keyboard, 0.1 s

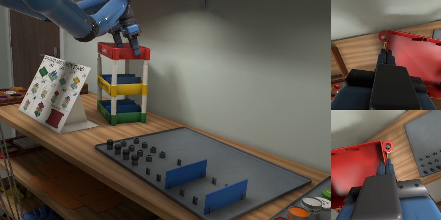R -117 200 1632, 31 94 13, 41 -1 -91, 7. L -217 202 1853, 32 94 12, 41 -2 -91, 7. Base. Camera 527, 2 27 96, 100 -6 0

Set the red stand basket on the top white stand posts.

R> x7 L> x7
